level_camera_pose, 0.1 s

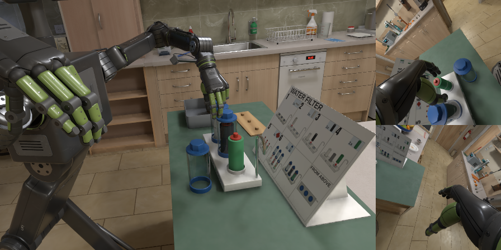R -179 133 309, 0 100 0, 98 0 -19, 96, tips 15 -12 123, 21 106 124, 4 106 125, -13 107 122, -28 104 102. L 51 348 844, 2 100 0, -29 0 96, 59, tips 15 -10 124, 23 -84 126, 7 -83 125, -10 -40 66, -21 -39 59. Base. Camera 595, -4 42 91, 100 9 0
R455533327500600500598500481096t500500500i500500500m500500500r500500500l500500500 L513587461502600500471500596059t500500500i500500500m500500500r500500500l500500500 B500500500

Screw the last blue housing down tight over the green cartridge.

L508587455501600500448500586058m499500501r500500499l501500500
